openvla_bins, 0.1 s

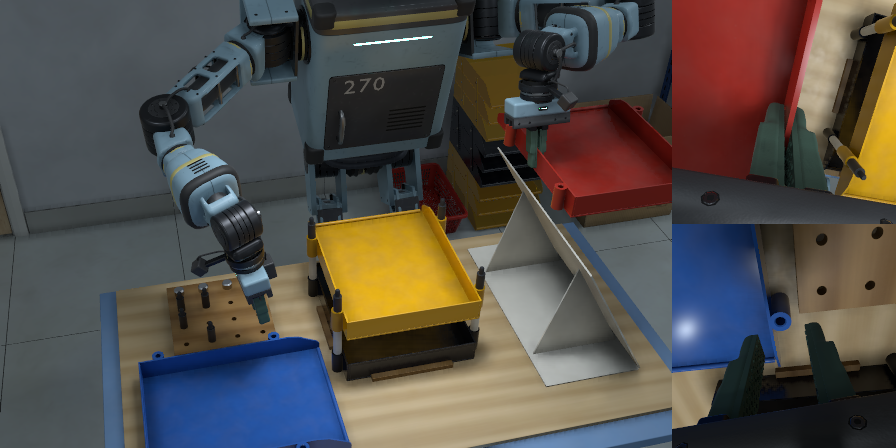R -141 161 1635, 14 76 64, -35 -56 75, 32. L 377 -121 1652, 6 92 38, -97 14 -19, 3. Base. Camera 1240, 0 -80 -60

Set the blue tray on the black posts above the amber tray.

127 135 128 130 133 129 73 128 128 128 128 128 128 1 128 128 128
